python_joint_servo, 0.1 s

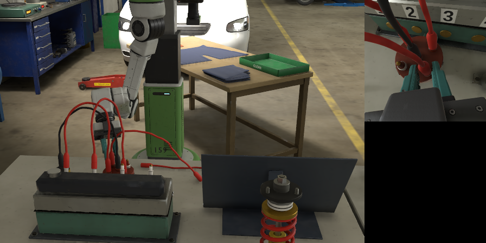R joints 120 21 -119 134 29 -77 -9, 758 -70 905, 65 27 -71, 38 -92 0, 25. Torso joints 483. Base. Camera 2138 318 1578, -93 -9 -36, -9 100 -1
arm.servo_j([2.099, 0.363, -2.073, 2.331, 0.509, -1.351, -0.161])
arm.gripper.move(0.025)
torso.move(0.483)
base.move(0.000, 0.000, 0.000)

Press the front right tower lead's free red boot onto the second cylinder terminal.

arm.servo_j([2.128, 0.392, -2.097, 2.368, 0.521, -1.357, -0.143])
